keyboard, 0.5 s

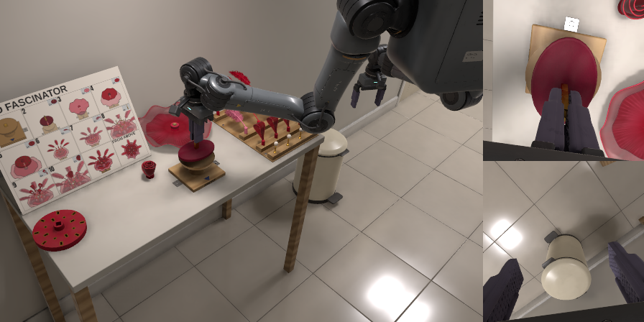R 544 882 1474, 0 100 0, -97 0 -23, 94. L -92 759 1031, -1 100 -1, -69 0 73, 8. Base. Camera 1703, 3 63 77, 100 -5 0

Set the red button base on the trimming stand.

L> f11 i1 l1 x4
